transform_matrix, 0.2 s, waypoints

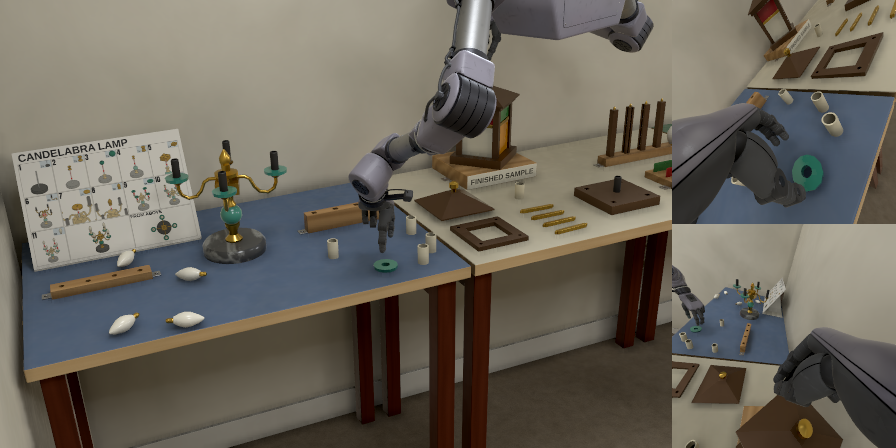R 395 -256 376, -21 25 -94, 66 75 5, 0, tips 15 41 124, 21 52 125, 5 49 125, -12 41 60, -27 39 55. L 191 354 76, 0 0 -100, -63 78 0, 66, tips 15 -6 124, 24 -87 126, 5 -87 126, -11 -40 66, -27 -38 59. Base. Camera -996 1482 831, 71 -58 -40, -65 -75 -5
right matrix: -0.721 0.659 -0.214 0.395 0.612 0.751 0.250 -0.256 0.326 0.050 -0.944 0.376; gripper: 0.000; thumb: 0.015 0.041 0.124; index: 0.021 0.052 0.125; middle: 0.005 0.049 0.125; ring: -0.012 0.041 0.060; little: -0.027 0.039 0.055
left matrix: -0.778 -0.629 0.004 0.191 -0.629 0.778 0.002 0.354 -0.005 -0.001 -1.000 0.076; gripper: 0.066; thumb: 0.015 -0.006 0.124; index: 0.024 -0.087 0.126; middle: 0.005 -0.087 0.126; ring: -0.011 -0.040 0.066; little: -0.027 -0.038 0.059
base: 0.000 0.000 0.000

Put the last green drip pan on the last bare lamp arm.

right matrix: -0.721 0.659 -0.214 0.395 0.611 0.750 0.251 -0.256 0.326 0.050 -0.944 0.376; thumb: 0.016 0.045 0.123; index: 0.021 0.049 0.124; middle: 0.005 0.049 0.124; ring: -0.011 0.041 0.060
left matrix: -0.782 -0.624 0.006 0.189 -0.624 0.782 0.002 0.354 -0.006 -0.002 -1.000 0.073; gripper: 0.067; thumb: 0.015 -0.005 0.124; index: 0.024 -0.086 0.126; middle: 0.005 -0.088 0.126; ring: -0.012 -0.040 0.065; little: -0.027 -0.037 0.059
